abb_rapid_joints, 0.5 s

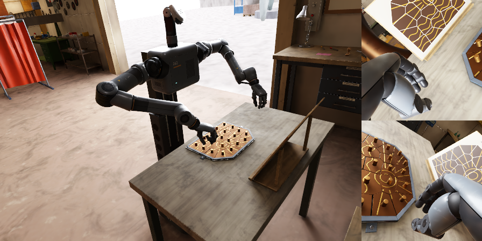R joints 24 87 -55 136 66 -28 -1, 424 -169 143, 3 6 -100, 50 86 7, 20, tips 16 28 124, 25 65 125, 6 65 125, -13 40 67. L joints -38 84 1 132 45 -26 28, 423 344 143, 7 -4 -100, -93 35 -8, 21, tips 16 -28 123, 25 -65 124, 6 -65 125, -13 -40 66. Torso joints 790. Base. Camera 1073 -907 802, -66 58 -47, 70 71 -10
T_ROB_R: MoveAbsJ [24.5,87.1,-55.4,136.2,66.2,-28.5,-1.2], vmax, fine, tool0;
T_ROB_R: g_MoveTo 20.4;
T_ROB_R: Set_thumb [16.4,28.3,123.6];
T_ROB_R: Set_index [25.2,65.2,125.1];
T_ROB_R: Set_middle [5.6,65.3,125.0];
T_ROB_R: Set_ring [-13.1,40.3,66.7];
T_ROB_L: MoveAbsJ [-38.1,84.4,0.9,131.8,44.5,-26.0,28.5], vmax, fine, tool0;
T_ROB_L: g_MoveTo 20.6;
T_ROB_L: Set_thumb [16.4,-28.0,123.4];
T_ROB_L: Set_index [25.2,-65.0,124.4];
T_ROB_L: Set_middle [5.6,-65.2,124.5];
T_ROB_L: Set_ring [-13.1,-40.2,66.3];
Set_torso [789.7];
Set_base [0.0,0.0,0.0];

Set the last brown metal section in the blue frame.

Stop;
